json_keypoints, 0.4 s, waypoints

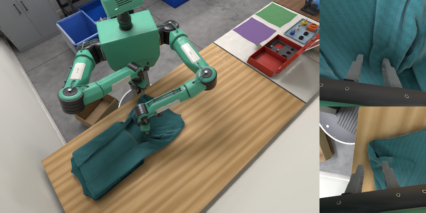R 272 -25 909, -1 -1 -100, 72 70 -1, 36. L 509 -51 847, 0 0 -100, 97 -23 0, 38. Base. Camera 1004 -48 1900, -51 9 -86, 29 95 -7
{"right": {"points": [272.4, -24.2, 1029.4, 251.6, -44.9, 909.8, 291.6, -5.8, 909.1]}, "left": {"points": [509.1, -50.6, 966.8, 537.5, -57.5, 846.9, 481.0, -44.2, 846.8]}, "base": [0.0, 0.0, 0.000]}

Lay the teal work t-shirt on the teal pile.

{"left": {"points": [508.7, -50.9, 958.1, 537.2, -57.9, 838.2, 480.8, -44.6, 838.0]}}
